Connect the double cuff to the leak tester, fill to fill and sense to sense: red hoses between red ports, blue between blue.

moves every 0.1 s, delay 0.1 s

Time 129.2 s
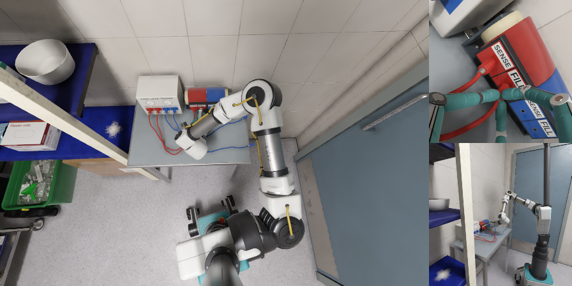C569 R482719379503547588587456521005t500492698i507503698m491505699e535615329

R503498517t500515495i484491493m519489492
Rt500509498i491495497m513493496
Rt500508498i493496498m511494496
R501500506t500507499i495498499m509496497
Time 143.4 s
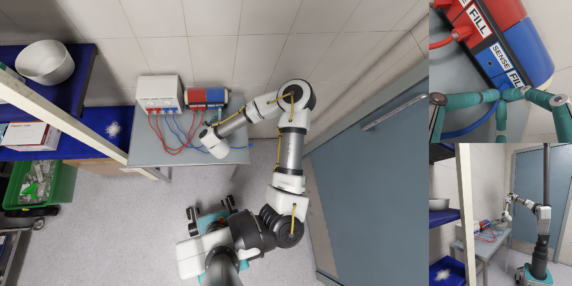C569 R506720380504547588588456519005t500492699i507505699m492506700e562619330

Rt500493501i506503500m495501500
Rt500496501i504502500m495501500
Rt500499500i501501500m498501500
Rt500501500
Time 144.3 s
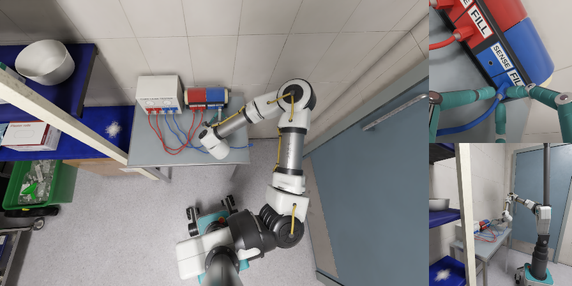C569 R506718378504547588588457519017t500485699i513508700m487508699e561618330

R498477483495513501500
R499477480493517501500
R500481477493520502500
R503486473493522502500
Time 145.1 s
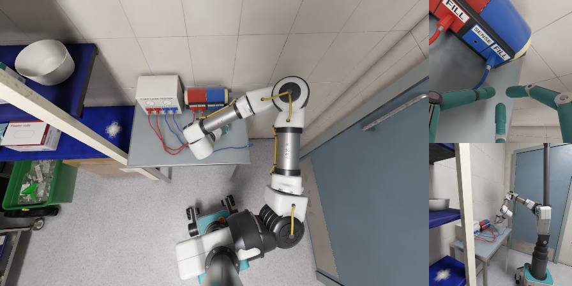C569 R510710362534559574591461489017t500485699i513508700m487508699e554615329

R512499464497523502500e482497499
R512499464498523501500e478491496
R512499464499524500500e476490495
R511500464500524499500e477495497
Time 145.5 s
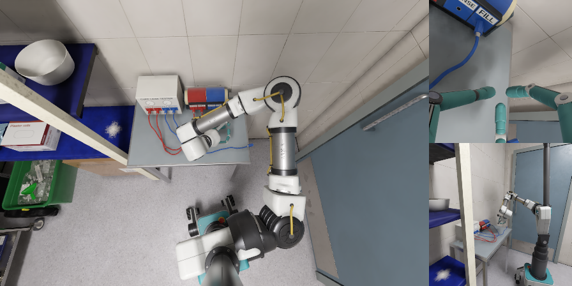C569 R515710349550562560586462467017t500485699i513508700m487508699e548614329

R511500465501524498500e477493496
R511502469501524497500e478497497
R511506474502524496500e482505501
R510513483502524495500e486516506
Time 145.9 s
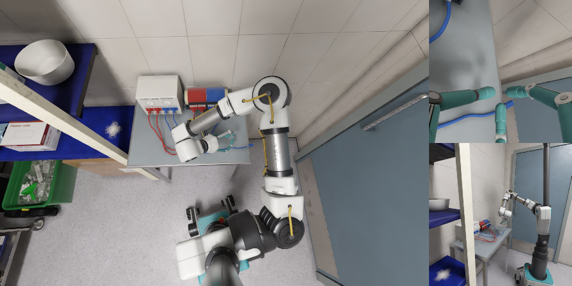C569 R521710337566561544573461444017t500485699i513508700m487508699e539611328

R510520492502523494500
R509523499501522494500
R508524501501521493500
R507521502501518494500
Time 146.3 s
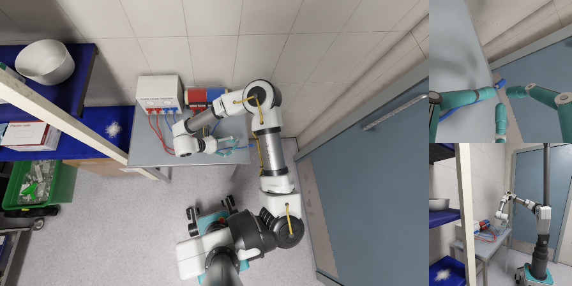C569 R525716332579556524552459426017t500485699i513508700m487508699e535618330

R505516502501514495500
R503510501501509497500
hold
hold
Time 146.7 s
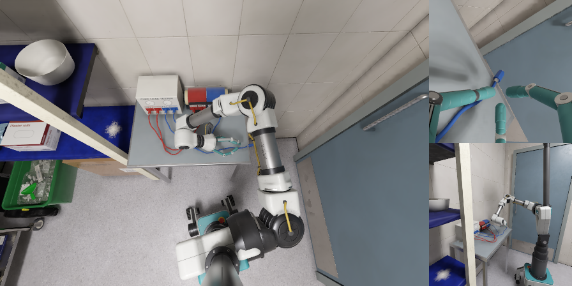C569 R528722332586551510535456417017t500485699i513508700m487508699e533627332

R500499499
hold
hold
R505503499500499500500
R512508499500498501500
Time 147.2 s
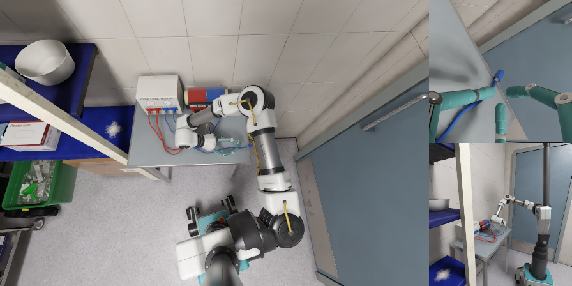C569 R528722332586550509534457416017t500485699i513508700m487508699e533627332

R520514499500497502500
R524517500500496503500
R521518500
R516517500
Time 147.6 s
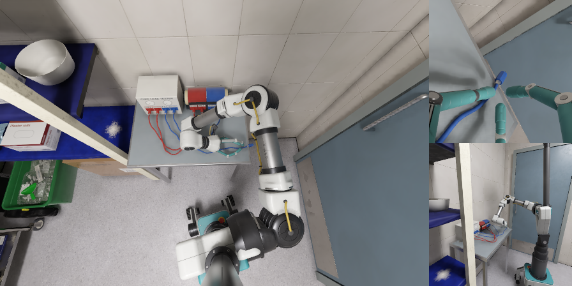C569 R535727332584552512538457418017t500485699i513508700m487508699e539629334

R509515499500499501500
R504511499
R502506499
hold
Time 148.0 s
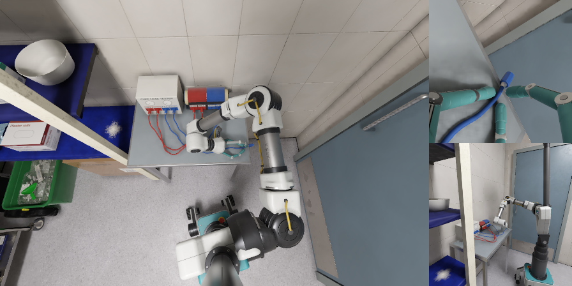C569 R538732333584553513539458418016t500486699i513508700m488508699e540631334

Rt500501501i498498500m501498500
Rt500503501i496497500m503496500
R500503498499500500500t500503501i496497500
R501502498t500504500i496497500m503496500
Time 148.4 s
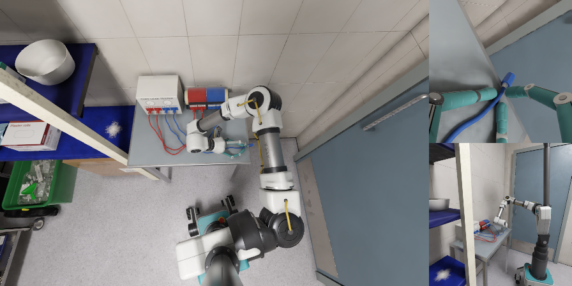C569 R538732333584553513539458418010t500489699i510506700m490507699e540631335

Rt500504500i496497500m503497500
Rt500504500i496498500m503497500
Rt500504500i495498500m503496500
Rt500505500i495498500m504496500
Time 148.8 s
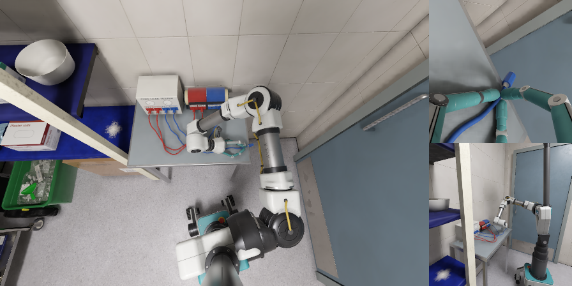C569 R538733333584553513540458418003t500492700i506503700m493506700e540631335

Rt500506500i495497500
Rt500501499i494496499m501497499
Rt500507498i492495497m507493497
Rt500513495i484490493m516488493
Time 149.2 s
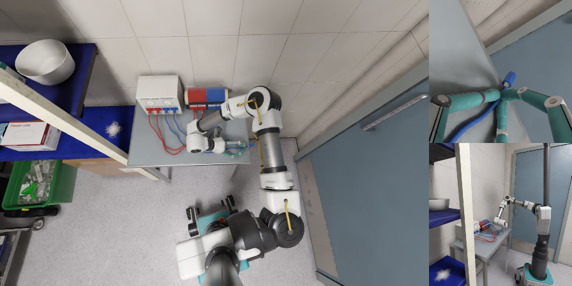C569 R538733333584553513540458418002t500493701i504503701m493507701e540631335

Rt500520492i478487488m523485489
Rt500520492i477486487m523484488
hold
hold
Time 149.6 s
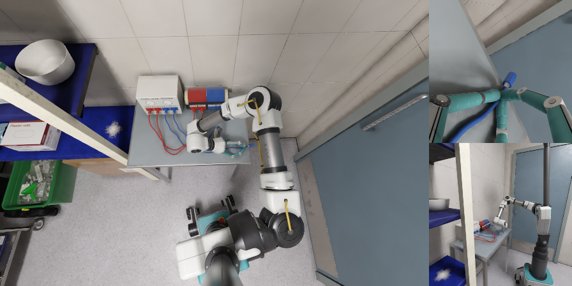C569 R538733333584553513540458418000t500494700i503503701m494506700e540631335

hold
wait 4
R500498498
R499495498
R498490499
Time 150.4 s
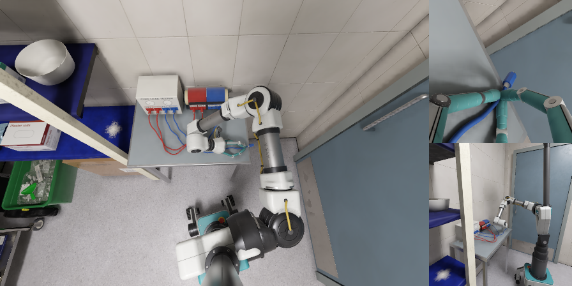C569 R538732332584553513539457419000t500494700i503503701m494506700e540631334

R494486500t500514494i483490491m517488492
R489485502t500510496i488493494m511491495
R483487504t500510497
R478493505
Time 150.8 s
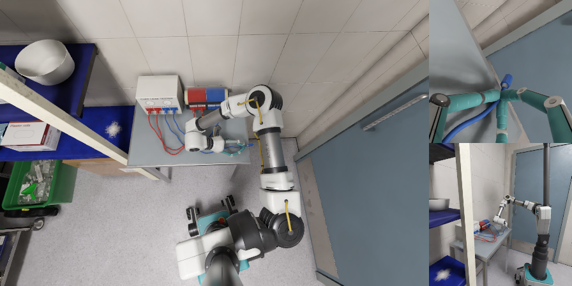C569 R535728333584553513539457419000t500494700i503502700m494506700e539629334

R476499505
R479505504
R485508503
R491508501
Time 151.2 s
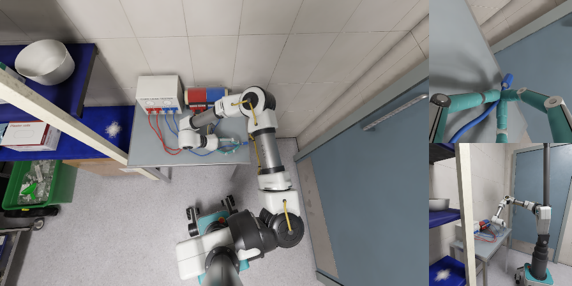C569 R528729335584553512539457419000t500494700i503503700m494506700e533631333

R495507500i489493495
Rt500506497i494496496m507494496
Rt500498499i503501498m499498498
Rt500492499i509504499m494501499
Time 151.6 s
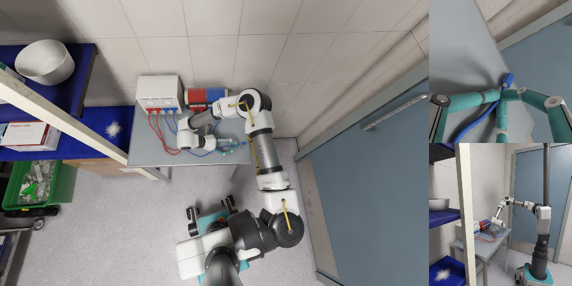C569 R527731335584553513539457419001t500493699i504503699m493506700e532633334

R499499499t500492500i509505500m493502500
Rt500493500m494502500
Rt500498500m498501500
hold
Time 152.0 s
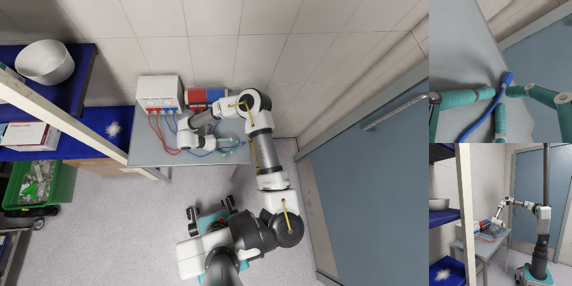C569 R527731336584553513539457419018t500484699i513507700m487508699e532633334

hold
R500494499
R499489499
R499482499500498499500
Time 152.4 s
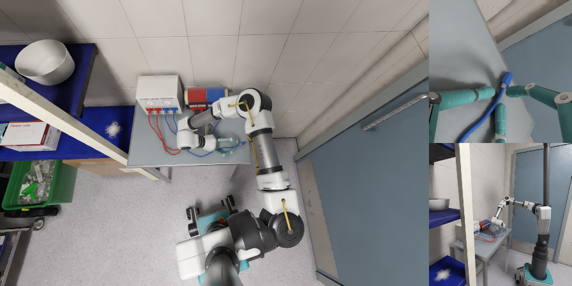C569 R527731336584553513539457419018t500485699i513508700m487508699e532633334

R499478498501496498500e499484496
R498479498501494497500e495484495
R498482499501493497500
R498489499
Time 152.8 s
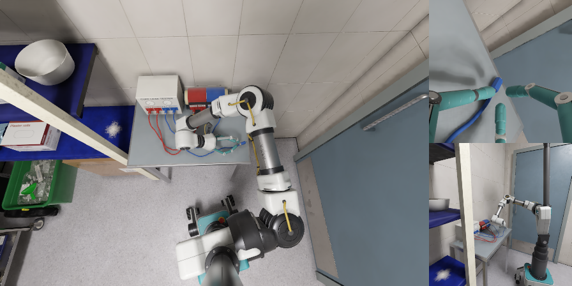C569 R527724336584551517542457420018t500485699i513508700m487508699e532628332

R499494499500497499500
hold
hold
hold
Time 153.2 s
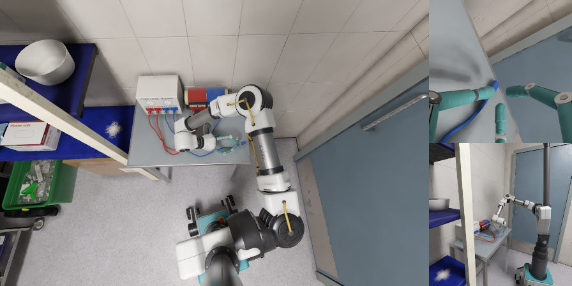C569 R526722336584550520545457422018t500485699i513508700m487508699e531626332

R504504499500497500500
R509510499500494500500
R515517499500491500500
R517520499500490500500
R515520499500492500500
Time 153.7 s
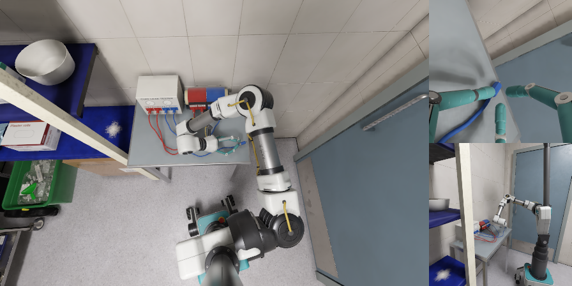C569 R529725337583550525549456425018t500485699i513508700m487508699e531626332

R510517499500495500500
R507512500
R506507501
R506503502
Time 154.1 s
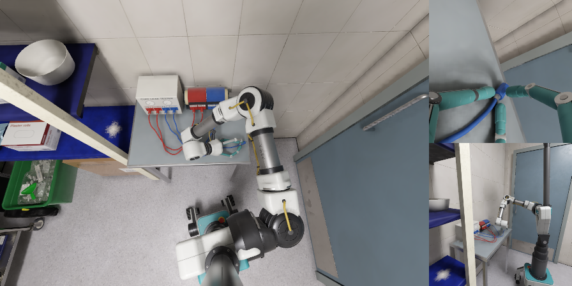C569 R533732337581550531555456429018t500485699i513508700m487508699e532630333

R506501501
R505502501t500499501
Rt500500501i498499500m500498501
R502502500t500502501i496497500m502497501
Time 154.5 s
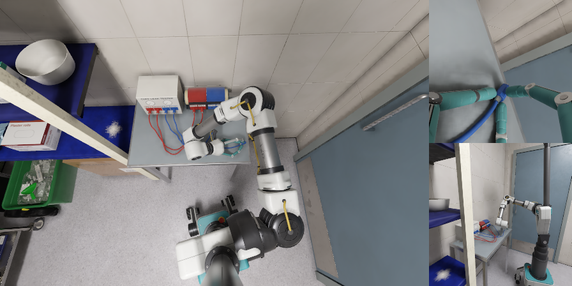C569 R535732338581550531555456429015t500487698i513508700m489508699e534630334

R502503500t500502501
Rt500503501i496498500m503496500
R502503499t500500501i496498499m502496499
Rt500504498i489494495m508492496
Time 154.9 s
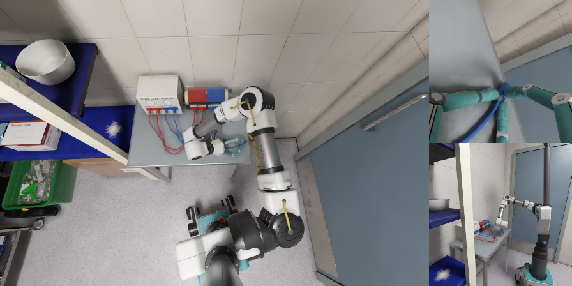C569 R535733338581550531555457429010t500490699i511506700m491508700e534630334

R502503499500500500500
Rt500505498i489494496m509492496
R501501499m508493497
R500499498
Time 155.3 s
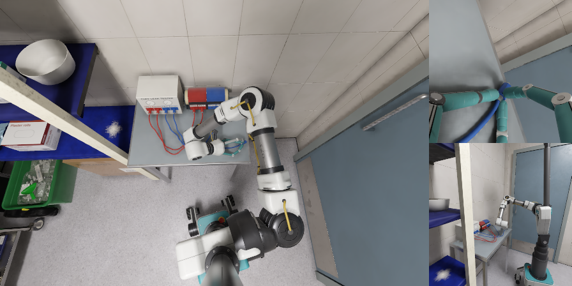C569 R536733339581550532555457428007t500491698i510505699m493507699e534630334

R498494498
R496487497
R494479497t500507498i489494496m510493496
R493473496t500506498m509493496
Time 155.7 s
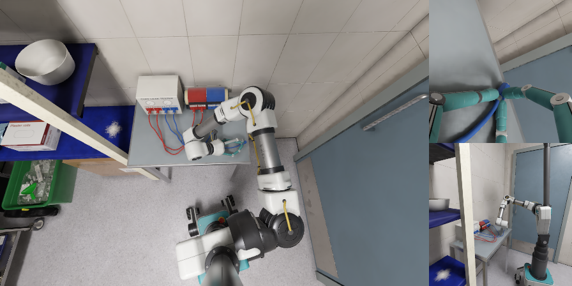C569 R535731338581550531555457429007t500490698i509504699m492506699e534628333

R494472496t500508498i489494496m511493496
R495479497i487494495m512492495
R497488498t500510497i486493494m513491494
Ri485492494m514490494
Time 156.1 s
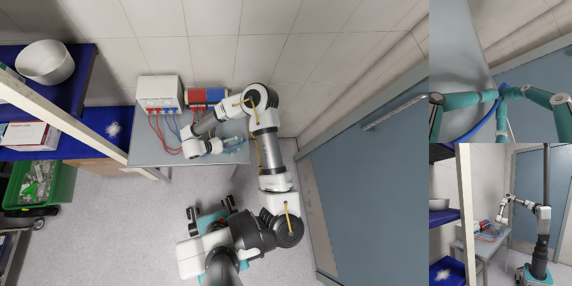C569 R533723337580550532555457429006t500491699i508504699m492506699e535623332

hold
hold
R497499501500498500500
R493499503500494500500
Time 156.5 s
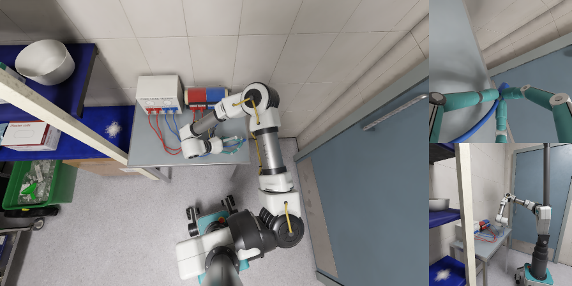C569 R533722337581550531555457429005t500491699i508504699m492506699e535623332

R488498506500488500500
R484497508501483499500
R480497510501480499500e483490494
R478497512501478500500e484487492
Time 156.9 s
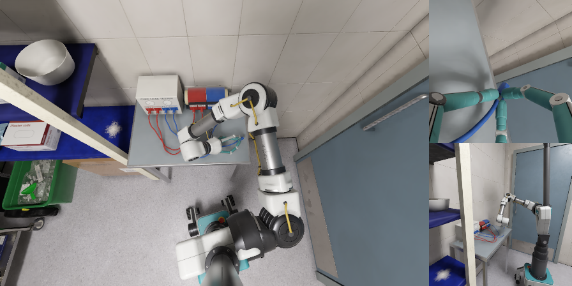C569 R529722340577550540563457435005t500491699i508504699m492506699e532622331

R476496514501477500500e486487492
R476495515501476500500
R475495516500476500500
R475495516500476500500
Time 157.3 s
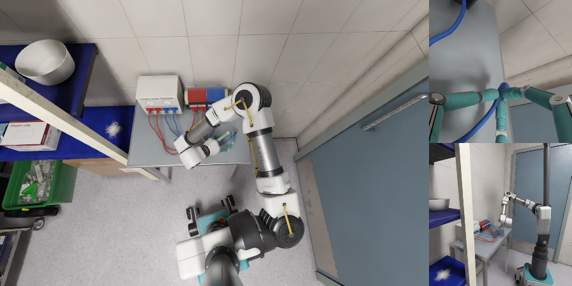C569 R520721347561549562579457456005t500491699i508504699m492506699e526616328

R474495517500477500500
R474495518501477500500
R474494519501477500500
R474495519501476500500
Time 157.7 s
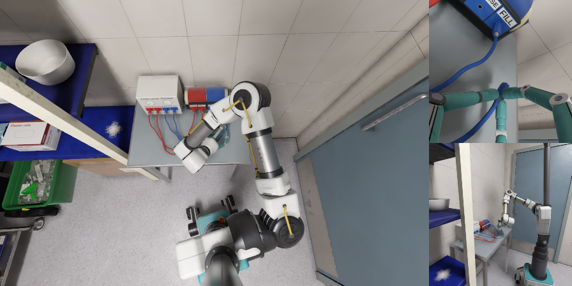C569 R510720355542549576588457479005t500491699i508504699m492506699e525612326

R475495519501476500500e513491499
R477496518501476500500e523497504
R481498519500477500500e533503508
R485499520500479500500e539508510
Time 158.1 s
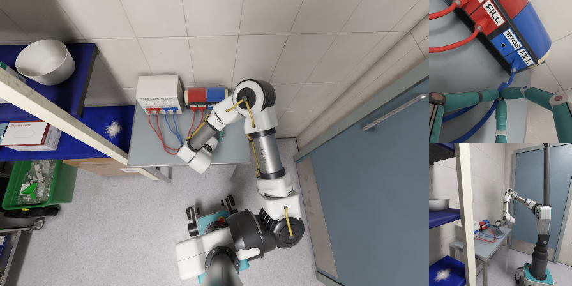C569 R501719361522548585590457501005t500491699i508504699m492506699e528610325

R491501517501483500500e533505508
R495502513501488500500e523503505
R498501508501493500500e512502502
hold
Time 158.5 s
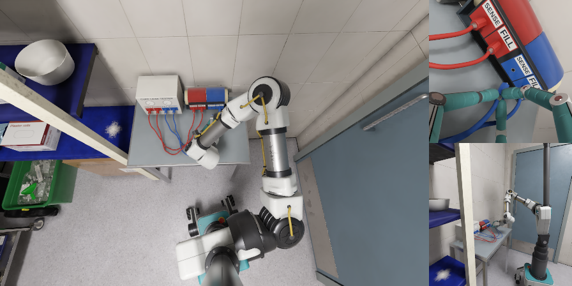C569 R496719367504548588588456520005t500491699i508504699m492506699e538611327

R499499500
hold
hold
hold
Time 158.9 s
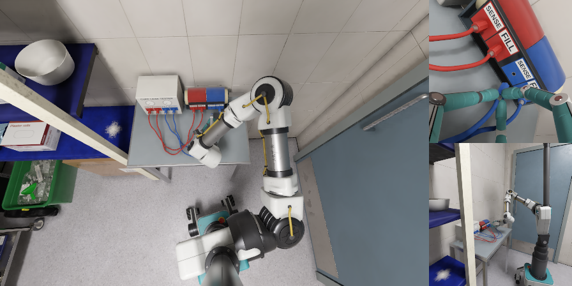C569 R496719368501548588587456522005t500491699i508504699m492506699e540611327

R498499503e505504502
R498499509500501499500e509508504
R498499515501503499500e514512507
R498498519501504500500e514514507
R499499518e510511505
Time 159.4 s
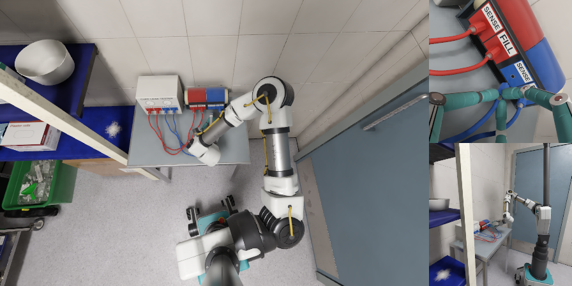C569 R495719371503547588587456521005t500491699i508504699m492506699e542612328

R499498515
R499498511
R500499509
R500499508
